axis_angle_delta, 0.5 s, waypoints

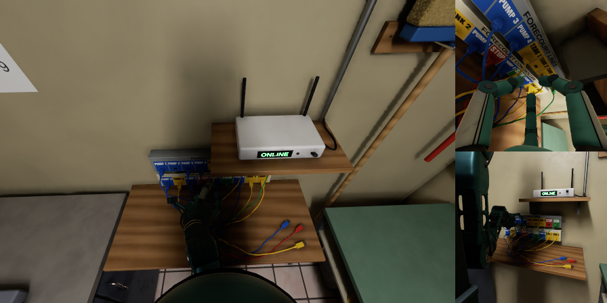R 475 48 1088, 92 -30 -27, -14 -87 48, 30, tips 0 -23 153, 21 12 152, -20 12 153. Base. Camera 109 -2 1678, 68 -2 -73, -3 -100 0

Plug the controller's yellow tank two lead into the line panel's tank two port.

position: -5.6 -17.3 -3.3; rotation: 0.26 0.41 -0.87 35.8; gripper: 3.1; index: 0.0 0.0 0.0; middle: 0.1 0.0 0.0
base: 0.0 0.0 0.0
